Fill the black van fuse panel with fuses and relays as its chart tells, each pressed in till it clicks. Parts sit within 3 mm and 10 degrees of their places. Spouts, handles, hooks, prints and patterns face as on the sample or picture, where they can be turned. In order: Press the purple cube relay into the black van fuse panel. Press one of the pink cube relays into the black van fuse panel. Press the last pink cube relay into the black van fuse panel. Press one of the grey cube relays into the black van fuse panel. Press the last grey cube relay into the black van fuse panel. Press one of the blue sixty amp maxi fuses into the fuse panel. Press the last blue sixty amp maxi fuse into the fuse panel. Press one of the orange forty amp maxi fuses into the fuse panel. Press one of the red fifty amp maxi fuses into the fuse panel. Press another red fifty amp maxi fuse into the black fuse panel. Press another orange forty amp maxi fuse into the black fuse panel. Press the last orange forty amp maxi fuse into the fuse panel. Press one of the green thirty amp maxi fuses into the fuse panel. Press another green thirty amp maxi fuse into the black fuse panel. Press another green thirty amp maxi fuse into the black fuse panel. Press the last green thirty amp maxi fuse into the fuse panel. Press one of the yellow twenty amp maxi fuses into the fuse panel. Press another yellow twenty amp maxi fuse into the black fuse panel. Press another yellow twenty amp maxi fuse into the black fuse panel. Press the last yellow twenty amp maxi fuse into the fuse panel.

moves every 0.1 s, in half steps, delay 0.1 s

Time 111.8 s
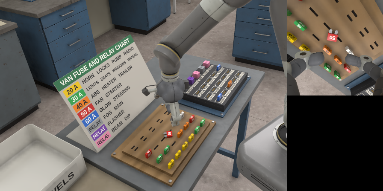C535 R509678460499600502485498599039t500467658i530625657m500530660r470625657e570542420

R490526492498512499500
R497524497498512499500
R500520500499512502500
R500518500499510502500
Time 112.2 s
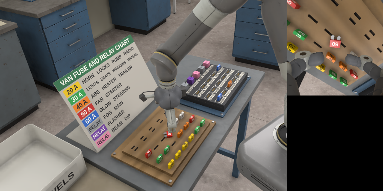C535 R507684459500600501494499600039t500467658i530625657m500530660r470625657e565544421

R500512500498508499500e486506497
R500508500500506500500
hold
R502500501500500500500
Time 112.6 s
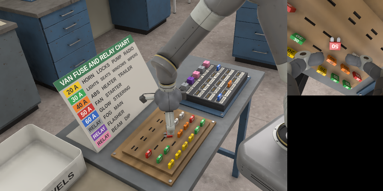C535 R507686459500600500499500600039t500467658i530625657m500530660r470625657e563545421

hold
hold
R500510500
R500520500
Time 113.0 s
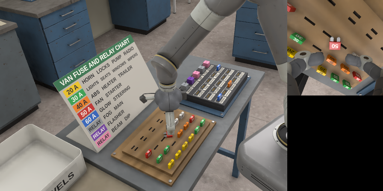C535 R507687459500600500499500600039t500467658i530625657m500530660r470625657e563545421

R500530500
R500534500
R502536501
R500534500
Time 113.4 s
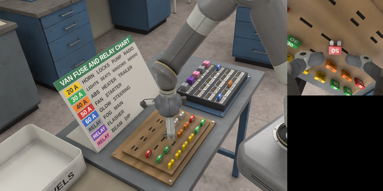C535 R507694459500600500499500600039t500467658i530625657m500530660r470625657e558548424

R500526500
R500518500
hold
R501502498
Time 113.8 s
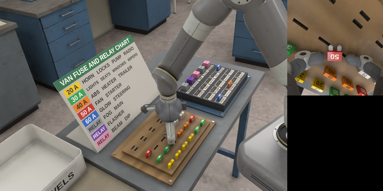C535 R507698459500600500499500600039t500467658i530625657m500530660r470625657e555550425

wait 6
R500502500
hold
hold
Rt500505500m500496500
Rm500495500
Rt500505500
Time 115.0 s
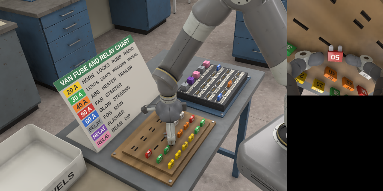C535 R507698459500600500499500600036t500469658i530625657m500528660r470625657e555550425

Rt500504500m500495500
Rm500495500
Rt500503500
Rt500503500m500495500
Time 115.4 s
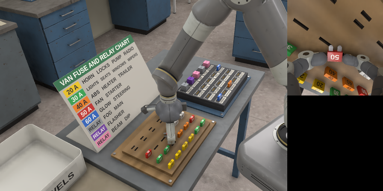C535 R507698459500600500499500600026t500473658i530625657m500522660r470625657e555550425

Rt500500499i500498501m500498499r500499501
Rt500502498i500494505m500494497r500494505
Rt500504497i500493506m500491495r500493506
R500502500i500492506m500492496r500492506
Rt500506498i500492506m500491497r500492506
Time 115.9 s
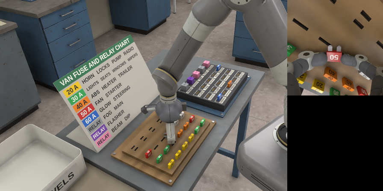C535 R507699459500600500499500600023t500473657i530620661m500520659r470620661e555550425

Ri500492506r500492506
Rt500506498i500492506r500492506
R501502498t500507498i500492505r500492506
Ri500492505r500492505
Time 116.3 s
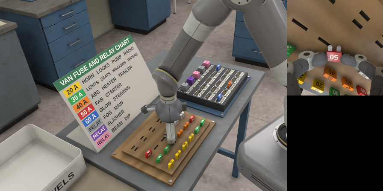C535 R507698460500600501499499600023t500474658i530615664m500520659r470616664e555549424

R501502498i500492505r500492505
Ri500492505m500491496r500492505
Ri500492505r500492505
Rt500505498i500492505r500492505
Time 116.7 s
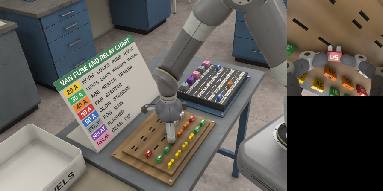C535 R507698459500600502499498600022t500475658i530611667m500520660r470612666e555549424

R503504499t500503499i500492505m500494498r500492505
Rt500502499i500494504m500496498r500493504
hold
R501506498t500503499i500497502m500495498r500496503
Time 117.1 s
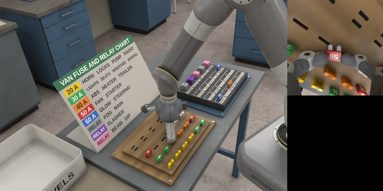C535 R507697460500600502499498600022t500475657i530609668m500520659r470609668e556549424

Rt500502499i500498502m500496498r500498502
Ri500499501r500499501
hold
Ri500499500m500496499r500499500
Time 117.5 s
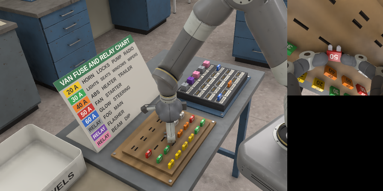C535 R507697459500600502499498600022t500475657i530610668m500520659r470610668e556549424

R502500501
R502496501
R500490500t500503499m500495498
R500482500t500504499i500498502m500494498r500498502
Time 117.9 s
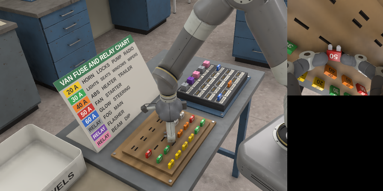C535 R507696459500600501499499600022t500474658i530610668m500520660r470610668e557549424

R500478500t500505498i500496503m500493497r500497503
R500476500i500495504m500492497r500495503
R499474502t500506498i500493504m500491497r500493504
R501474503
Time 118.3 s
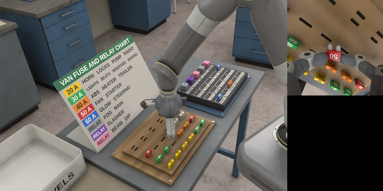C535 R507691459500600500499500600022t500474658i530605671m500519660r470605671e560546423

R502476501t500507497i500495502m500490496r500493504
R500482500i500495503r500493503
R498490499i500494503r500494503
hold
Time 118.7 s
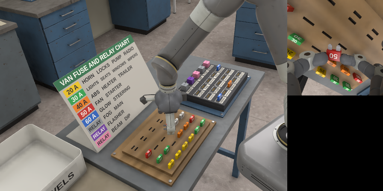C535 R507687459500600500499500600021t500474659i530599675m500519660r470597675e563545421

hold
R501486503500498500500i500498501r500498501
R504470506498498499500
R522460521
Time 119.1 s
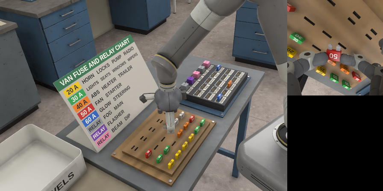C535 R508684460500600500498500600021t500474659i530595676m500519660r470595676e565544421

R541458540498498499500
R559472560496496501500
R571490573496496501500
R576500577496498499500
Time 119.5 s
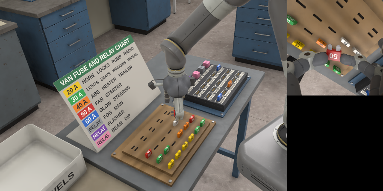C535 R520678472499600497496503600021t500474659i530595676m500519660r470595676e573542423

R577502575496498499500
R577502575498496499500
R577502575498496499500
R575502574496498499500t500508496
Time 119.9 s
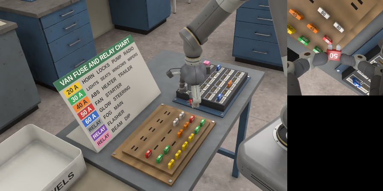C535 R537678488500600495493505600021t500474658i530595676m500519660r470595676e576542430

R574502576496498499500
R576502577498496499500
R577500575498496499500
R575500574498498499500
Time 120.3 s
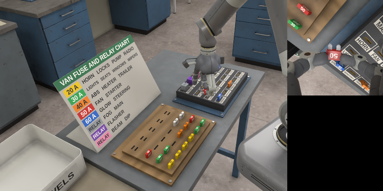C535 R555678505500600492490508599021t500475659i530595676m500519660r470595676e577545439

R575502574498498499500
R575502574498498499500
R577502575498498499500
R576502577498496499500
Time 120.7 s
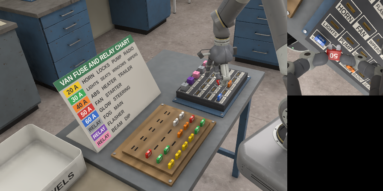C535 R572679521500599489489511599021t500475659i530595676m500519660r470595676e579550451

R574500576498496499500
R575500574498498499500
R575502574498498499500
R577502575498496499500
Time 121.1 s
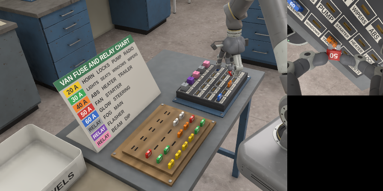C535 R589679538500599487486513598021t500475659i530595676m500519660r470595676e583557464

R577504575498496499500
R571514568497498501500
R563526561498498499500
R543540541498496499500
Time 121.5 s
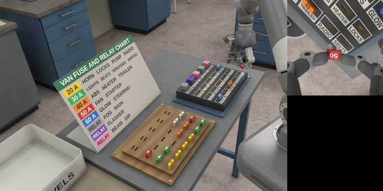C535 R605682553501599484484516597021t500475659i530595676m500519660r470595676e590568477

R522548523
R508540507500498500500
R500526500
R498512499
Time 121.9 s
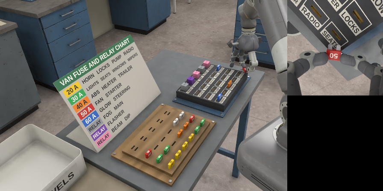C535 R608690556501599483482517597021t500475659i530595676m500519660r470595676e591575483

hold
hold
hold
R503500499503500499500
R505504498509500499500
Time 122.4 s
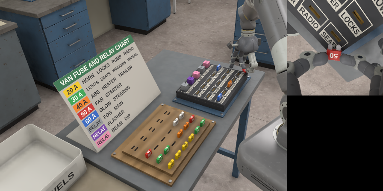C535 R608691556501599483482516597021t500475659i530595676m500519660r470595676e591574482

R503504497510498502500
R501504496
R503506499502500501500
R499506502
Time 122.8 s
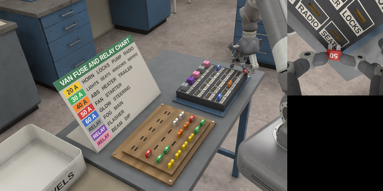C535 R608692555501599488481512598021t500475659i530595676m500519660r470595676e592572481

hold
R500502500
R500502500
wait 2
Rt500504498m500495498
Rt500500501m500499500
Rt500498500m500501500
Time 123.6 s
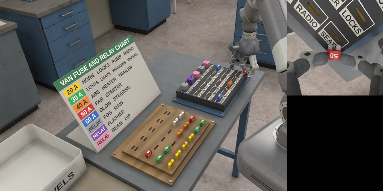C535 R608693556501599489481511598021t500475658i530595676m500519660r470595676e591572481

Rt500497500m500503500
Rt500495500m500505500
Rt500491501i500509496m500510500r500508496
Rt500494499i500517491m500509500r500518490
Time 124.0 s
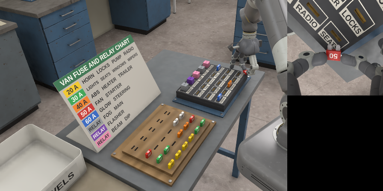C535 R608693556500599489481511598028t500471659i530595676m500522660r470595676e591572481

Rt500497499i500522486m500507500r500523486
Ri500518487r500519488
Ri500512491r500513490
R500494500i500509493r500508494
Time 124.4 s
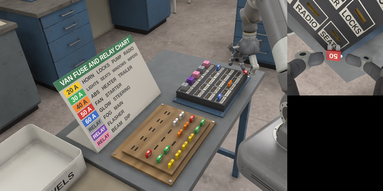C535 R608693556500599489481511598040t500467658i530617663m500530660r470618662e591572481

R500484500i500506495
R500474500r500503497
R500466500
R500466500
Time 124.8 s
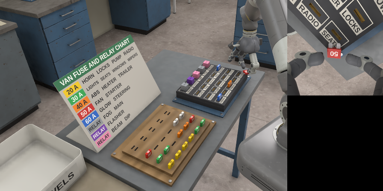C535 R608689556500599489481511598040t500467658i530624658m500531660r470624658e592570479

R501476498
R500486500
Re492500499
hold
